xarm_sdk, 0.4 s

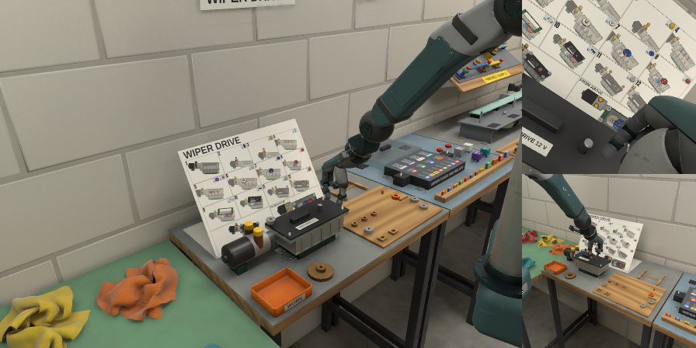R 230 564 988, -12 -4 -99, 44 89 -8, 17, tips 16 25 124, 16 69 125, 7 44 74. Base. Camera -611 208 1472, 75 52 -41, 56 -83 -4
arm.set_servo_cartesian([230.3, 564.4, 988.1, -175.2, -5.0, 153.4])
arm.set_gripper_position(148)
arm.move_thumb(15.5, 24.6, 124.3)
arm.move_index(15.8, 68.8, 124.9)
arm.move_middle(6.6, 43.8, 73.8)
base.move(0.0, 0.0, 0.0)

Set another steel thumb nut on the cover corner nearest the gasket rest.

arm.set_servo_cartesian([298.1, 500.9, 958.8, -179.1, -8.1, 141.1])
arm.set_gripper_position(176)
arm.move_thumb(14.5, 22.7, 124.2)
arm.move_index(14.9, 71.5, 124.8)
arm.move_middle(6.6, 43.9, 73.9)
